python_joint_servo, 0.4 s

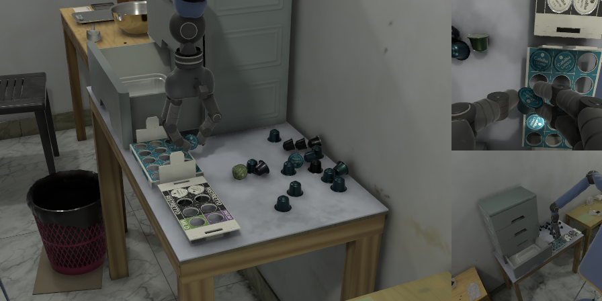R joints 92 33 -120 108 -62 -8 -14, 678 -162 67, 1 0 -100, -100 6 -1, 19, tips 0 -21 176, 15 18 177, -15 22 178. Torso joints 784. Base. Camera 224 -1342 695, 37 81 -46, 91 -42 0
arm.servo_j([1.601, 0.582, -2.088, 1.886, -1.088, -0.139, -0.247])
arm.gripper.move(0.019)
arm.move_thumb(0.000, -0.021, 0.176)
arm.move_index(0.015, 0.018, 0.177)
arm.move_middle(-0.015, 0.022, 0.178)
torso.move(0.784)
base.move(0.000, 0.000, 0.000)

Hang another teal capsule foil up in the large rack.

arm.servo_j([1.567, 0.466, -2.070, 1.942, -1.102, -0.184, -0.206])
arm.gripper.move(0.004)
arm.move_thumb(0.000, -0.018, 0.175)
arm.move_middle(-0.015, 0.017, 0.177)
torso.move(0.793)
